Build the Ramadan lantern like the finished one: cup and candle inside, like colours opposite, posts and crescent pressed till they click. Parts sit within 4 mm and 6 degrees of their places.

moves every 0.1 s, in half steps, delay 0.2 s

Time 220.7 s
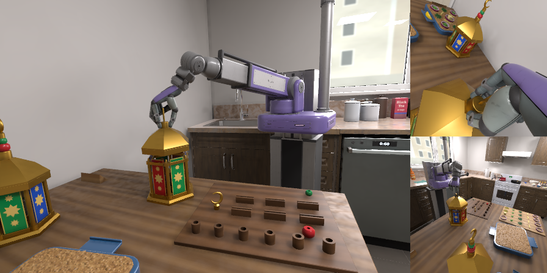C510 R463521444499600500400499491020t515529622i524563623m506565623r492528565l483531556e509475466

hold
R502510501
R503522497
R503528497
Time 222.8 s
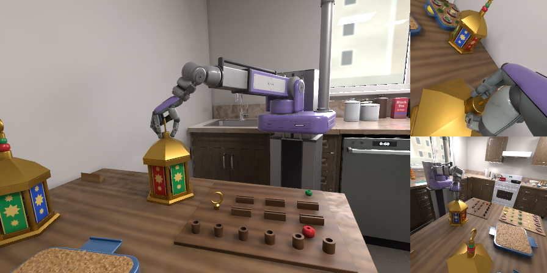C510 R463530443500600500400500491030t515524622i524568624m506570623r492528566l483531556e509482466

Rr499502508l499501509
Rr499501503l500500505
Rr500501503l500501503
Rl500501502
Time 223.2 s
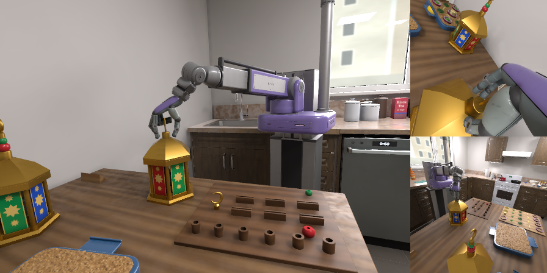C510 R463530443500600500400500491042t515519622i524576623m506576623r491530576l482531567e509482466

R501486503l500501502
R501466503l500501502
R505452493498502499500t500502500i499499500m500499500
R511450476500504500500
R523462449500506500500
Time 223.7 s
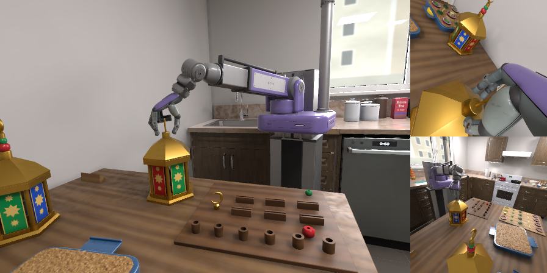C510 R463526443500600500400500492042t515519622i524576623m506576623r492531578l482532570e509480466

R537484422500510500500
R546504406500512500500
R551518397500512500500
R555526399500512500500
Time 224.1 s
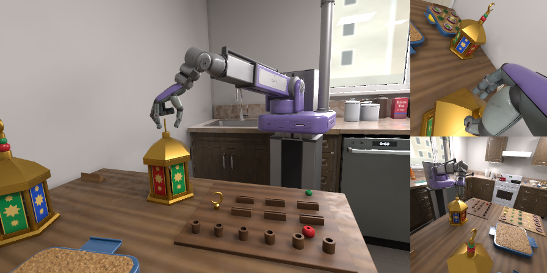C510 R468520432500600500400500497040t515520622i523575623m506575623r492531578l482532570e512474457

R558530402498512499500
R560532407498512499500
R565536411498512499500
R569540417500514500500
